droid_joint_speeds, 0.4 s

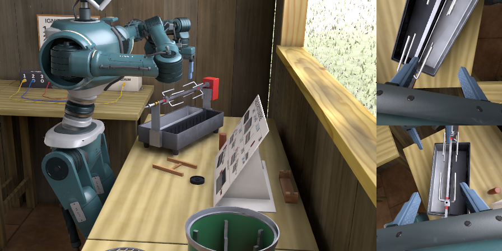R joints 88 -2 -73 113 -107 74 33, 274 198 335, 9 61 -79, 99 -14 1, 76. L joints 133 92 -121 130 -83 100 119, 303 370 264, 0 0 -100, -99 17 0, 76. Torso joints 495. Base. Camera 634 -1642 705, -14 94 -31, 99 15 2

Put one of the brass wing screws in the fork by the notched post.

[0.00, 0.00, 0.00, -0.01, 0.00, 0.00, 0.00, 0.31, 0.00, 0.00, 0.00, 0.00, 0.00, 0.00, 0.00, 0.31, 0.000, 0.034, -0.091, 0.238]
